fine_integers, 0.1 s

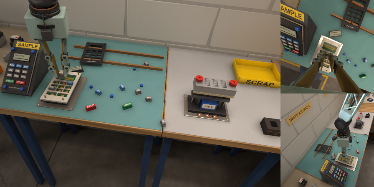R 615 -86 99, 1 -1 -100, 26 -97 1, 21. Camera -35 -448 669, 71 5 -70, 13 -99 6
61454,-8580,9947,31066,4132,96,2114

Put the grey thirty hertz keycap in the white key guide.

59895,-6400,9349,31418,674,-3,1554
